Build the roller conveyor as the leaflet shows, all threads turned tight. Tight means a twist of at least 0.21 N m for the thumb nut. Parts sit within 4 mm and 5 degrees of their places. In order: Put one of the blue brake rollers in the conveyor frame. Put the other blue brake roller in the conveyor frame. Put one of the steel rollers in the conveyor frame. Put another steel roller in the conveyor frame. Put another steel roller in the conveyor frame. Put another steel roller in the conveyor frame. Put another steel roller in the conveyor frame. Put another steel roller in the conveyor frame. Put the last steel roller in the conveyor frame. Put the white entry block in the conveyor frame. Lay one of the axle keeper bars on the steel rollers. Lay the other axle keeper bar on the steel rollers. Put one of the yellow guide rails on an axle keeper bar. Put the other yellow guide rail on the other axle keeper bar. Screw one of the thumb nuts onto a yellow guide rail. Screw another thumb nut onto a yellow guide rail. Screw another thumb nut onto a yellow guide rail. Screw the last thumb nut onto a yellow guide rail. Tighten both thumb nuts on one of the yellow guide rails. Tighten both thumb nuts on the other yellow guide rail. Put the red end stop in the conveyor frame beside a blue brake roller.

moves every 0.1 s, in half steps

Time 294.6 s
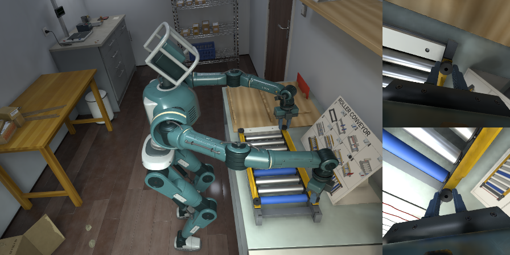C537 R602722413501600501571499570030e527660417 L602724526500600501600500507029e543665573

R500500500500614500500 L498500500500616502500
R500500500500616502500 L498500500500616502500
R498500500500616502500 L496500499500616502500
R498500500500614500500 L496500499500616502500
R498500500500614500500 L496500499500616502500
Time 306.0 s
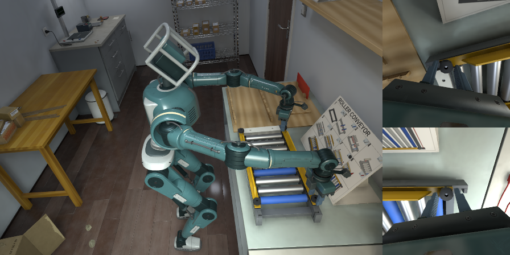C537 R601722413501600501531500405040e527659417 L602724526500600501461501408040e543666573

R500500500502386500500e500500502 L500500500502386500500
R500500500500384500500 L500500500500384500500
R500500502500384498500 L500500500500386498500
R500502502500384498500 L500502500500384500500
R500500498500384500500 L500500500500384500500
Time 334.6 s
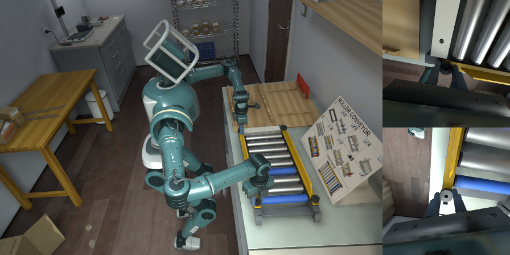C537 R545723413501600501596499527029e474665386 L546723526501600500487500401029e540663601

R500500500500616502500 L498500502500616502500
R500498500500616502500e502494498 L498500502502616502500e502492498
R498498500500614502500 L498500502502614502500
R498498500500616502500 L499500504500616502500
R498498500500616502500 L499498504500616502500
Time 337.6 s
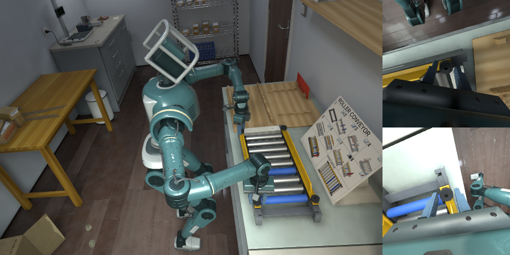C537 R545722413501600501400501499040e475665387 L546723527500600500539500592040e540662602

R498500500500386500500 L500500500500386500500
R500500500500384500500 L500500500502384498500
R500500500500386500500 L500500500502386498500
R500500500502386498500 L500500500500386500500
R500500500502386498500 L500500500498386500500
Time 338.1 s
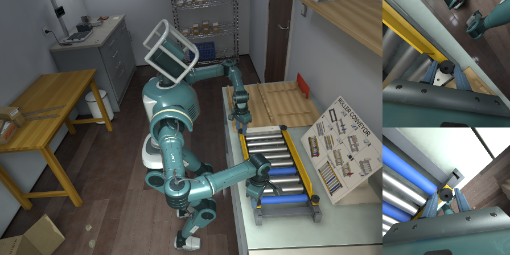C537 R545723413500600500442500419040e475665387 L546723527500600501448499586040e540663601

R500500500500386500500 L500500500500386498500e500500500
R500500500500386500500 L500500500500386498500
R500500500500384500500 L500500500500384500500
R500500500500384498500 L500500500500384500500
R500500500500384498500 L500500500500384500500
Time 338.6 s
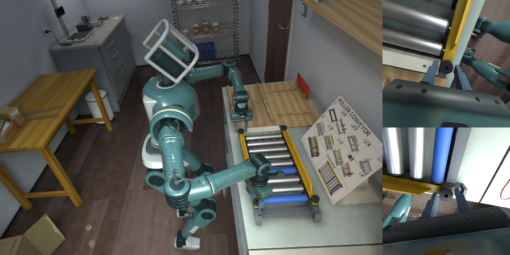C537 R545723413500600500541500409040e475665387 L546723527500600500400500498040e540664602

R500500500500384500500 L500500500500384498500
R500498500500384500500 L500500502500384498500e500500502
R500500500502384500500 L500500500500384500500
R500500500502384500500 L500500500500384500500
R500500500500386500500 L500500500502386500500
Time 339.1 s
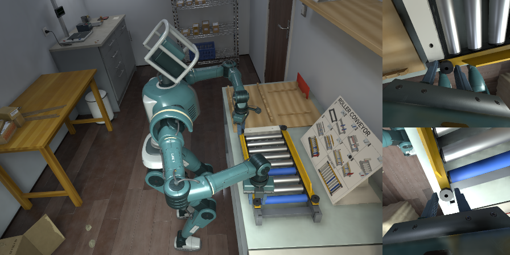C537 R545722413500600501600500491040e475665387 L546723527500600500452500412040e539666602

R500500500500386500500 L500500500502386498500
R500500500500386500500 L500500500500386498500
R500500500502384498500 L500500500500384498500
R500500500502384498500 L500500500500384500500
R500500500500386500500 L500500500500386500500
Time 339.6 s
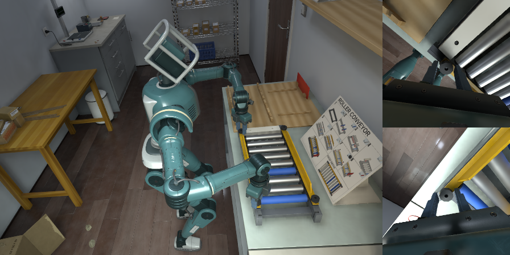C537 R545722413501600501550499587040e474665386 L546723527500600501560500420040e539668602

R500500500500392500500 L500500500500392500500
R500500500500432500500 L500500500500432500500
R500500500500474500500 L500500500500474500500
hold
R500500500500500500500
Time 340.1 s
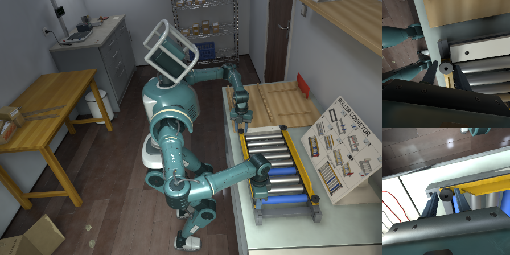C537 R545722413500600501500499600040e475665387 L546723527500600500592500460040e539669602

hold
R500500500500502500480 L500500500500502500480
R500500500500516500500 L500500500500516500500
R500500500500536500500 L500500500500534500500
R500500500500568500500 L500500500500568500500
R500500500500596500500 L500500500500598500500
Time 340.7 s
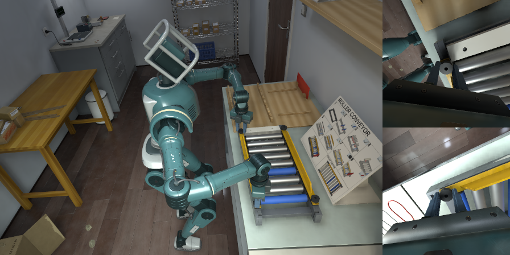C537 R545722413500600501527499596029e475665387 L546723527500600501578500438029e539669602

R500500500500610502500 L500500500500612500500
R500500500500614502500 L500500500500614502500
R500500500498616502500 L498500500500616502500
R500500500498616502500 L498500502500614502500
R500500500500616502500 L498500502500616502500e500490500
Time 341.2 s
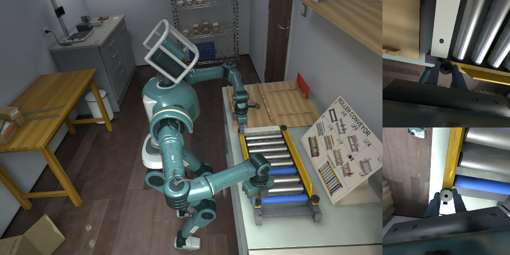C537 R545723413501600501596499527029e474665387 L546723526501600501487501401029e539667602

R500500500500616502500 L498500502500616502500
R498500500500616502500 L500500502500614502500
R500500500500616502500 L500500502502614502500
R500500500500614502500 L500500502502616502500
R500500500500616502500 L499500504502616502500
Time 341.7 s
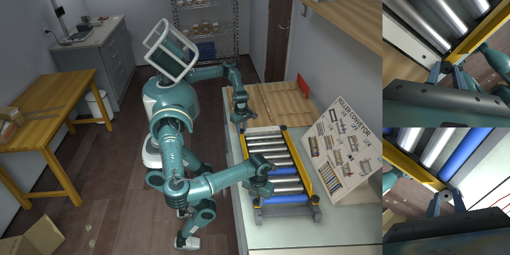C537 R545723413502600501572499430029e474665387 L546723526501600500408501462029e539665601

R498500500499616504500 L499500504502616502500
R498500500501616504500 L499500504502616502500
R498498500502616502500 L501500504502616502500
R500498500500616502500 L501500504502616502500
R500498500500616502500 L501498504502614502500
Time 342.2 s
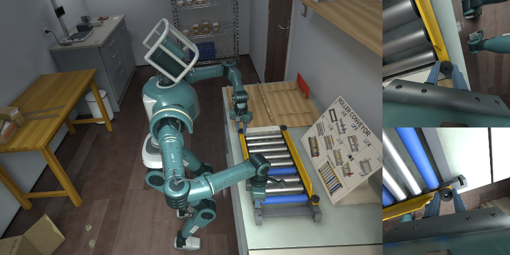C537 R545723413501600500475501403029e475665387 L546723526501600500421501561029e539664602

R500498500500616502500 L502498502502614502500e502486500
R498498500500614502500e502500498 L502498502502614502500
R500498500500614502500 L502498502502614502500
R500498500500614502500 L502498502502614500500
R500498500500616502500 L502498502502614500500
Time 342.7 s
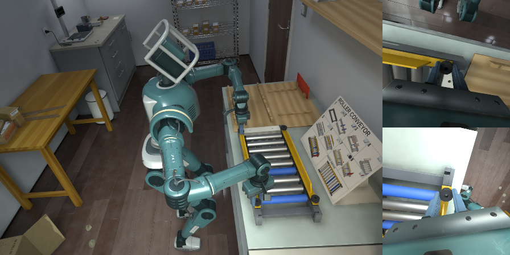C537 R545723413501600501404501473029e474665387 L545723527500600500513500599029e540662602

R500498500500616502500 L502498500502616500500
R500498500500614502500 L502498500500614500500
R500498500500614502500 L502498500500614500500
R500498500500608502500 L502498500500608500500
R500498500500570502500 L502498500500570500500
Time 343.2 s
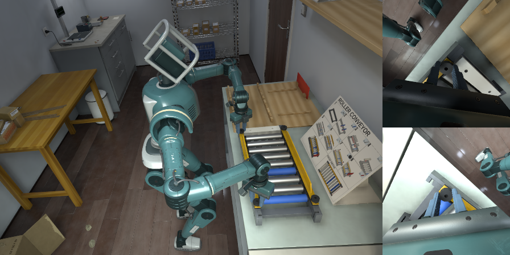C537 R545723413501600500427501569029e474665387 L546724527500600500592499540029e540662602

hold
hold
hold
R500498500502484502511 L502498500500484500511
R500498500502464502500 L502498500500464500500
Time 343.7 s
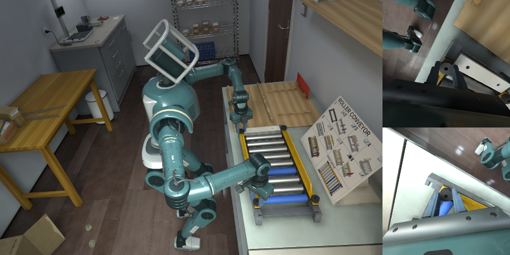C537 R545723413501600501433500574031e474665387 L546723527501600500595499532034e540662602

R500498500500432500500 L500500500502430500500
R498500500500402500500 L498500500502402500500
R498502500500388500500 L498500500500388500500
R500502500500384500500 L500500500500384500500
R500500502500384500500 L500502500500384500500e500498500
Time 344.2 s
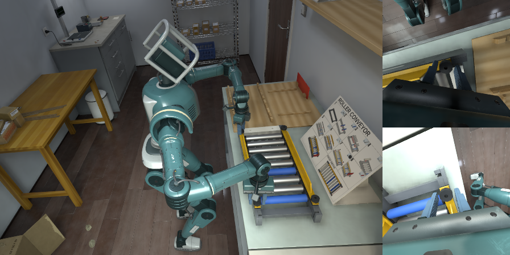C537 R545723413501600501400501500040e475666387 L546723527500600501539499592040e540663602

R500500500500384500500 L500502500500386498500
R500500500502386500500 L498500500500386498500
R500500500502386500500 L498500500500386500500
R500500500500384498500 L500500500500384500500
R500500500500384498500 L500500500500384500500
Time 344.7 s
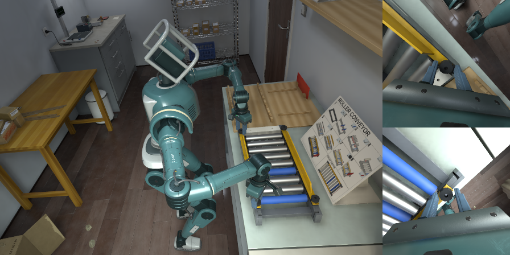C537 R545723413500600501450501413040e475666387 L546723527500600501440500580040e540663601

R500500500500384500500 L500500500500384498500
R500500500500384500500 L500500500500384498500
R500500500500386498500 L500500500500386500500
R500500500502386498500 L500500500500386500500
R500500500502384500500 L500500500500384500500
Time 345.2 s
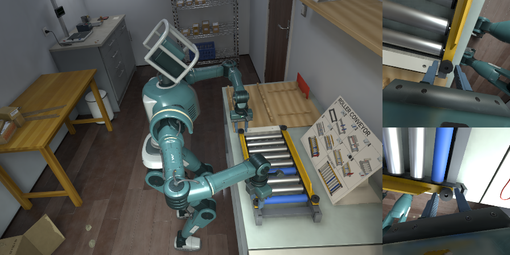C537 R545723413501600500541500409040e474666387 L546723527500600500400500498040e539665602

R500500500500386500500 L500500500500384498500
R500500500500386500500 L500500500502384498500
R500500500500386500500 L500500500500386500500e500498498
R500500500500384500500 L500500500500386500500
R500500500500384498500 L500498500500386498500
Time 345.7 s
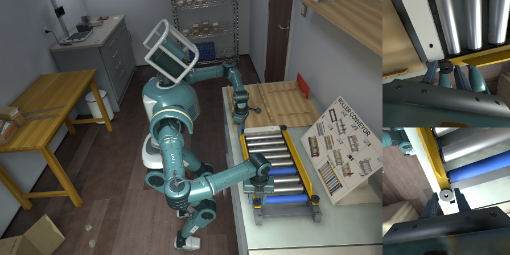C537 R545723413500600500600500500040e475666387 L546723527500600500461500408040e539666602

R500500500502384498500 L500500500500384498500
R500500500502386500500 L500500500500386500500
R500500500500386500500 L500500500500386500500
R500500500500386500500 L500500500502386500500
R500500500500384500500 L500500500502384500500
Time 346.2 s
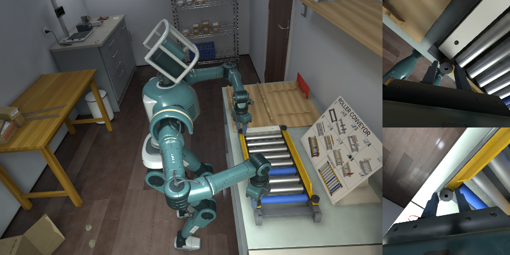C537 R545723413500600501550499587040e475666387 L546723527500600501560500420040e539668602

R500500500500392500500 L500500500500392498500
R500500500500430500500 L500500500500430498500
hold
R500500500500496500500 L500500500500496500500
hold
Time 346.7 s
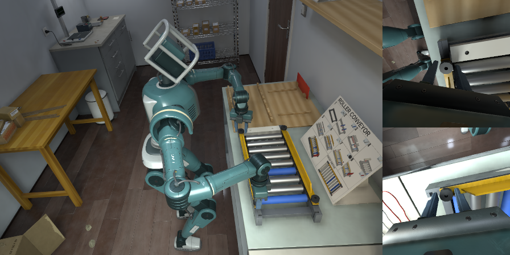C537 R545723413500600500500500600040e475666387 L546723527500600501592500461040e539669602

R500500500500502500480 L500500500500502500480
R500500500500516500500 L500500500500516500500
R500500500500536500500 L500500500500536500500
R500500500500566500500 L500500500500566502500
R500500500500592500500 L500500500500592502500
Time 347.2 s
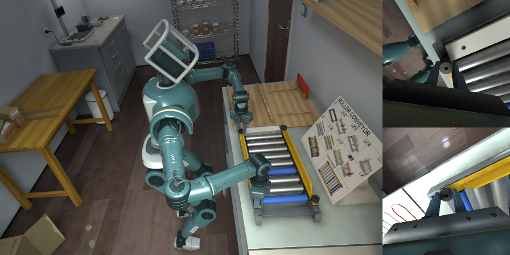C537 R545723413500600501535499594029e475666387 L546723527500600501573500431029e539669602

R500500500500604500500 L500500500500604502500
R500500500500608500500 L500500500500608502500
R500498500500608500500 L500500502500608502500
R500498500500608502500 L500500502500608502500
R500498500500610502500 L500500502500608502500e500490500
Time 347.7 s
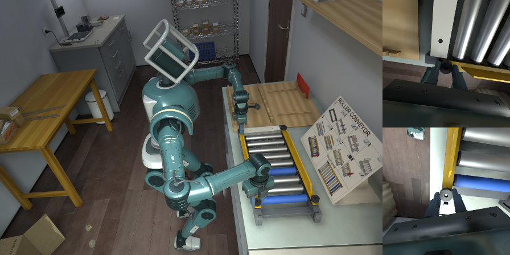C537 R545723413501600501594499533029e474666387 L546723527501600500493500400029e539667602

R500498500500608502500 L500500502500608502500
R500498500500608502500 L500500502500610502500
R498498500500608502500 L500500502500608502500
R498498500500610502500 L500500502500608502500
R500498500499610504500 L500500502500610502500
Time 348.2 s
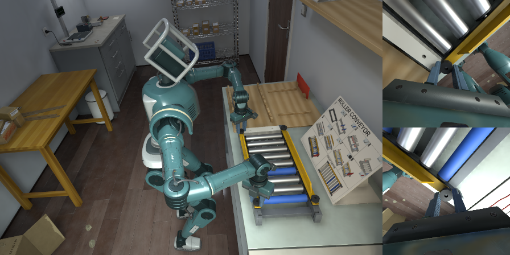C537 R545723413502600501573499432029e474665387 L546723526501600500408501460029e539666602

R500498500499608504500 L500500502502608502500
R500498500500608502500 L500500502502608502500
R500498500500608502500 L500500502500608502500
R500498500500608502500 L502500502500608502500
R500498500500608502500 L502500502502608502500
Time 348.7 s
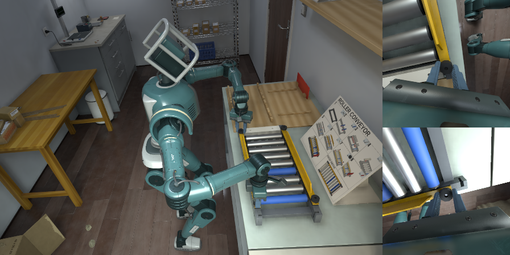C537 R545723413501600501484501401029e475666387 L546723526501600500416501554029e539665602

R500498500500602500500 L502500502502602502500
R500498500500566500500 L502500502502566500500e502486500
R500498500500528500500e502504500 L502500502500530500500
hold
hold
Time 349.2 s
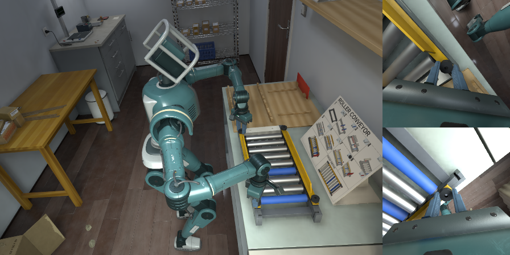C537 R545723413501600501448501414029e474667387 L546723527500600500442500581029e540662602

R500498500500532500500 L500500500500532500500
R500498500500560500500 L500500500500560500500
R500498500500566500500 L498500500500566500500
R500498500500558502500 L498500500500556500500
R500498500500540502500 L498500502500538500500
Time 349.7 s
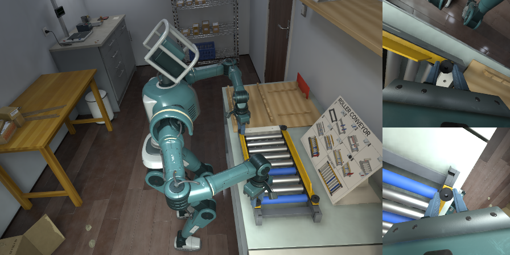C537 R545723413500600501417501444031e475667387 L546723527501600500482500598031e540662601

R500498500500522500500 L500500502500520500500
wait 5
R498496502
hold
hold
R498496502500532500500 L500500502502530500500
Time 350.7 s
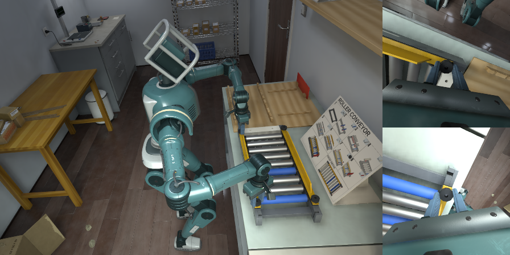C537 R545723413500600501414501448031e474667387 L546723527501600500487500599030e540662602

R498496502500560500500 L500500502502558500500
R500496500500566500500 L498500502500564502500
R500498500500554502500 L498500502500554502500
R498498500498536502500 L498500502502538500500
R498498500498518500500 L500500502502522500500
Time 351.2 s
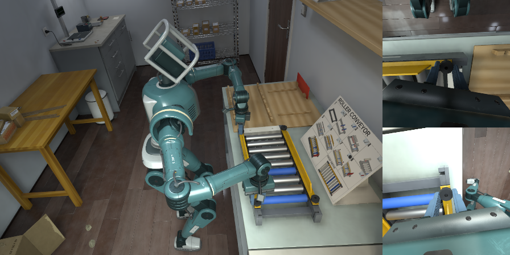C537 R545722413500600501400500492030e475667387 L546723527500600500530500595031e540662601

hold
hold
R498498500500502500513 L500500502500504500511
hold
hold
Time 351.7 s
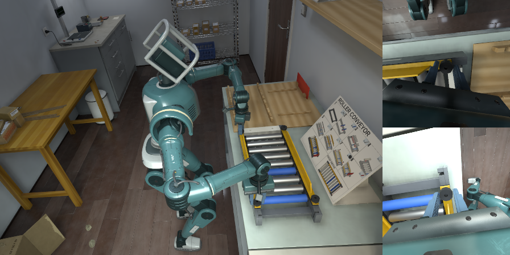C537 R545722413501600500400501494038e474667387 L546723527500600501534499594039e540662601

hold
R502498500 L500494498500500500500
R500480500 L500472498
R500456500 L500450498500498500500
R500428500 L500440500
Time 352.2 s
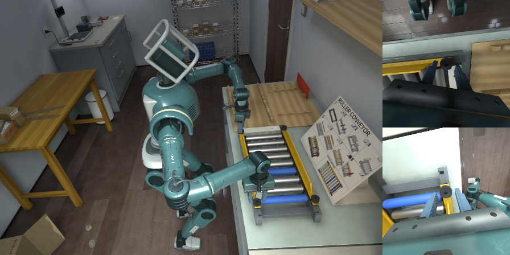C537 R545718413501600500400501495042e474666387 L546718527500600501534499594041e540659601

R502412500 L498446500500498502500
R502410500 L500468500
R500414500 L500488500500498500500
R500430502 L500500500
R500448500e522500504
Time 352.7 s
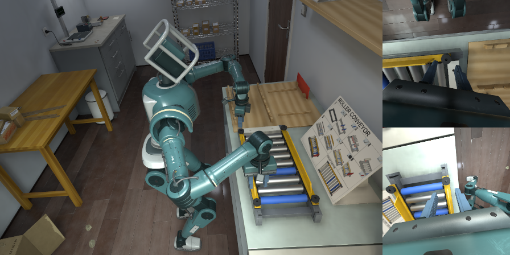C537 R545696413501600501400501495042e479666387 L546711527500600500532500595041e540656602

R502472500e514498503
R500492500498498500500e504496501
hold
R500502500500500500500 L500500500
R500500500
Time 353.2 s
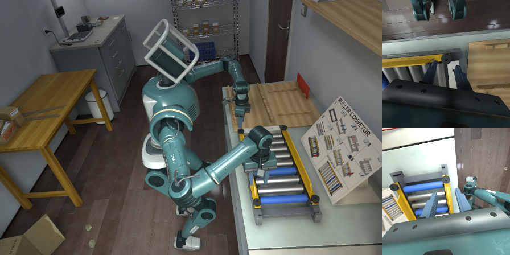C537 R545692413501600500400501494042e480666387 L546711527500600500532500595041e540656601

B499502496
B496505490
B493508483
B491512476
B489516469
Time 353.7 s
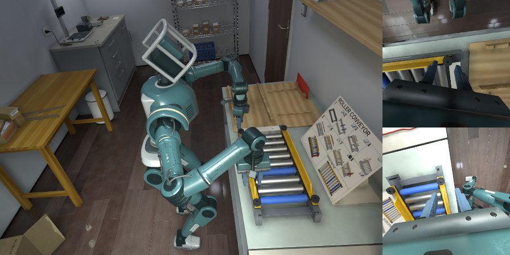C537 R538692412501600500400501499042e471666390 L544711525500600501537500593041e541656601

B486519463
B484523456
B482526450
B480529445
B479531440
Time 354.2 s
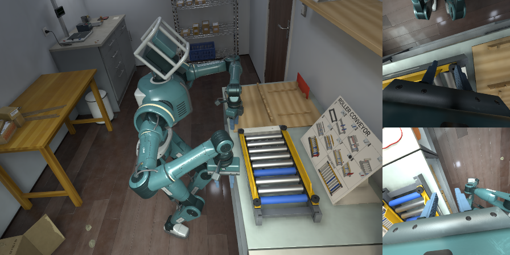C537 R511692412501600500401501515042e441666401 L535711523500600501552500586041e545656598

B477533435
B476535431
B475538427
B474540424
B473541423
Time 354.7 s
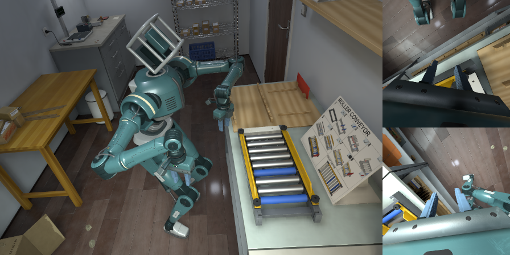C537 R474692420501600500407501538042e400666428 L523711522500600501570500572041e550656592

B472541421
B472542420
B472542419
B473542420
B473542421
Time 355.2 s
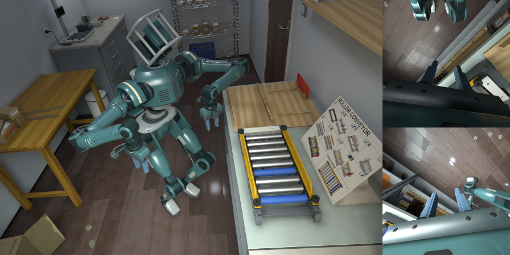C537 R427692444501600500424501565042e362666471 L506711525500600501589500546041e554656583

B473541423
B474539425
B475538427
B476536431
B477534435
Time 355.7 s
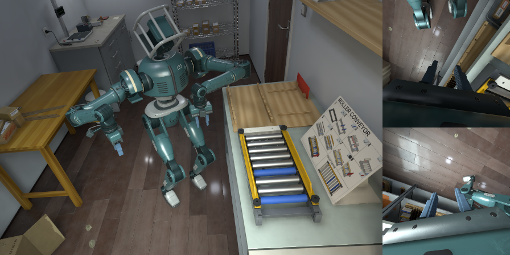C537 R395692476501600499445501583042e340666519 L493711532500600501598500520041e555656575

B478531439
B480529443
B482526449
B484523456
B486519462
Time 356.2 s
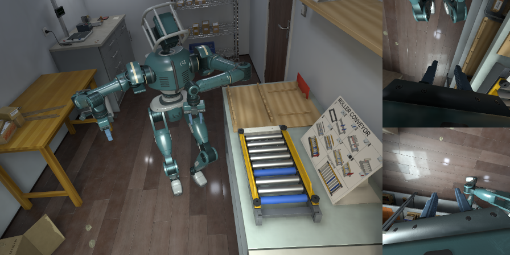C537 R378692504501600499462501593042e333666557 L486711539500600501600500500041e555656569

B488516468
B491513474
B493509482
B496505489
hold
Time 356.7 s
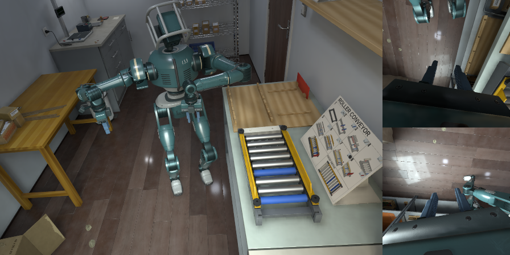C537 R372692516500600499470501596042e332666574 L483711543500600501600500491041e554656567

hold
hold
hold
L504500502500498500482
L523500513500488500500
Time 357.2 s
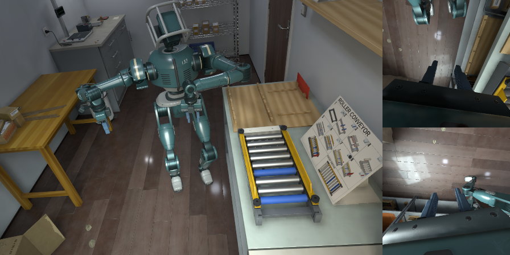C537 R372692516500600499471501596042e332666574 L483711543500600501600500492039e554656566

L547500526500476500500
L573500542500464500500
L590500552500454500500
L601498557500448500500
L607498560500446500500
